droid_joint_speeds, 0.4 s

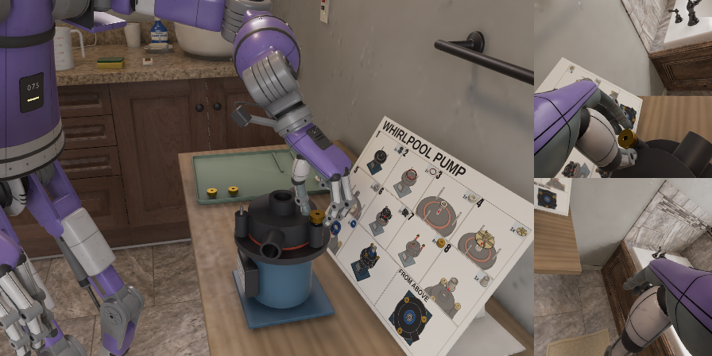R joints 16 27 25 130 36 -94 1, 391 -344 222, 0 0 -100, 100 0 0, 96, tips 15 -12 123, 21 106 124, 4 106 125, -13 107 122. L joints 99 26 -92 84 47 -61 63, 610 44 206, 0 0 -100, -99 13 0, 28, tips 15 -25 124, 24 -68 125, 6 -68 125, -10 -40 62. Torso joints 469. Base. Camera 828 -572 596, -40 80 -45, 89 45 1

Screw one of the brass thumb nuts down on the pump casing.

[0.00, 0.00, 0.00, 0.00, 0.00, 0.00, 0.00, 0.00, 0.000, 0.000, 0.000, 0.000, 0.000, 0.000, 0.000, 0.000, 0.000, 0.000, 0.000, 0.000, -0.05, -0.58, 0.10, -0.56, -0.14, -1.13, 1.45, 0.70, 0.000, 0.000, 0.000, 0.000, 0.000, 0.000, 0.000, 0.000, 0.000, -0.001, -0.001, 0.005, -0.001, 0.000, 0.000, 0.000]
